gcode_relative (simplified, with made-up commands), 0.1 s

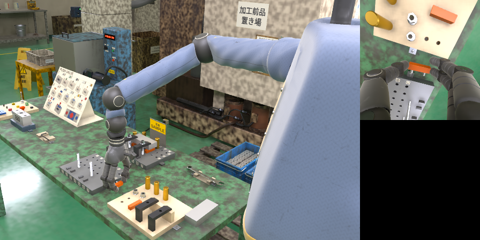R 763 -220 42, -1 2 -100, 7 100 2, 50, tips 0 -38 176, 15 32 177, -15 36 178. Base. Camera 49 773 825, 38 -84 -38, -90 -42 4

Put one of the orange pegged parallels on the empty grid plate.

G91 G1 X-0.3 Y-0.8 Z5.5 A0.1 B0.0 C4.6 S34.8
